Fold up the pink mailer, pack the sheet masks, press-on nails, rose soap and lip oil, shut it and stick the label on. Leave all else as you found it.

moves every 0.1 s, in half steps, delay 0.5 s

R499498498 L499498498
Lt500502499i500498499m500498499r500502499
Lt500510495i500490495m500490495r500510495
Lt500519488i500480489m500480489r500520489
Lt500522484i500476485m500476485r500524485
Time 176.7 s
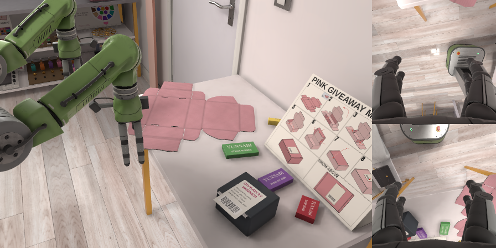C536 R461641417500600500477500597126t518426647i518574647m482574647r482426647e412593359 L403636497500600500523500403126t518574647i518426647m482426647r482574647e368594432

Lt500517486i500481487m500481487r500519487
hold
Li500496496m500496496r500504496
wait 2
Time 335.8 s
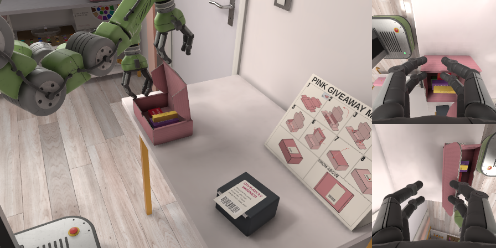C536 R492611498518598507411519459052t519471647i518539647m482536648r482471647e439586436 L455659515512596475591499541028t518522647i518478647m482477646r482522646e385614488

Lm500493504
R503504501501500502500
Lm500494504
hold
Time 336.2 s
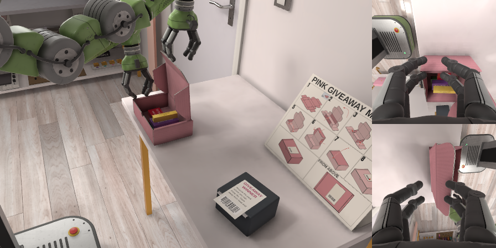C536 R494613498490599495410489459044t519471647i518530647m482530647r482471647e451567442 L455659515512596475591499541028t518522647i518478647m482477646r482522646e385614488

hold
R491512496 Lm500493503
R478520490
R471520487
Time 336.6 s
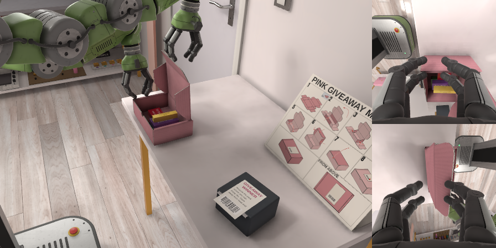C536 R494613499484598492411482459043t519471647i518529647m482529647r482471647e455560445 L455659515512596475591499541028t518522647i518478647m482477647r482522647e385614488

R474514488
R474516488500500500500
R475518490501500497500 Lm500494503
R477520488501500497500
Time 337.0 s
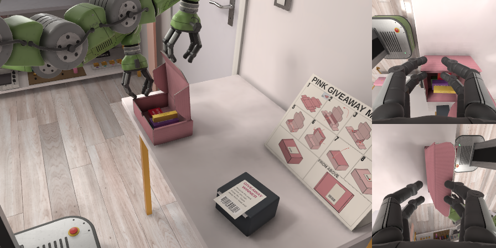C536 R493615498484598493410482459042t519471647i518529647m482529647r482471647e455561444 L455659515512596475591499541028t518522647i518478647m482477647r482523647e385614488

R479522489501500495500 Lr500511503
R480526491502500492500i500501500
R481530493504500491500
R487532494504500491500
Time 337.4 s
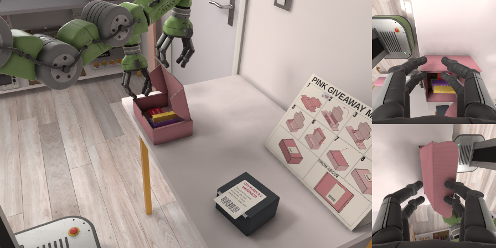C536 R487618495485599494410484459042t519471647i518529646m482529646r482471647e450569441 L455659515512596475591499541028t518522647i518478647m482477647r482523647e385614488

R492532495e484524486 Le496514493
R496536498498500501500e495514496
R497538499497500507500e503512501
R493544497496500512500i500501501
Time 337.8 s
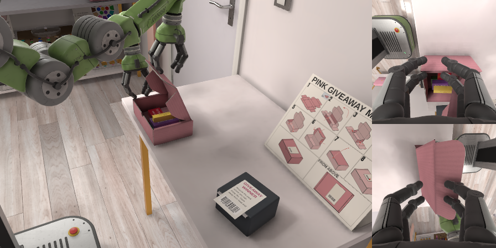C536 R482623493490599496410489459042t519471647i518529646m482529646r482471647e444576437 L455659515512596475591499541028t518522647i518478647m482477647r482523647e385614488

R490546495495500510500
R482548490501500497500 Lr500510503
R477548488507500484500 Lm500494503
R473544486512500474500i500494500m500494500
